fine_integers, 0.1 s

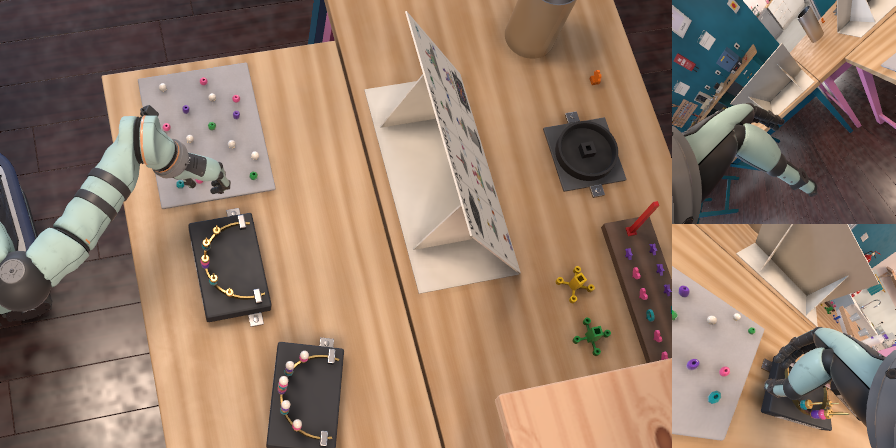R 559 -376 84, 0 0 -100, 91 -41 0, 25, tips 13 19 104, 20 56 105, 6 56 105. L 513 225 314, 0 0 -100, -100 0 0, 81, tips 13 10 103, 18 -89 104, 3 -90 105. Base. Camera 340 -1144 1874, 21 32 -92, 93 -34 9
55910,-37576,8439,26330,17080,-34,2517,1295,1852,10434,1967,5615,10550,558,5641,10519,51324,22550,31442,22216,-22204,-42,8060,1279,1034,10331,1778,-8904,10425,344,-8953,10524,0,0,0

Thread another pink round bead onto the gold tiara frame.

56115,-34484,6059,27255,15718,32,2355,1295,1952,10434,1967,5515,10550,558,5541,10519,51342,22571,31426,22204,-22198,-23,8060,1279,1034,10331,1778,-8904,10425,344,-8954,10525,-1,2,1
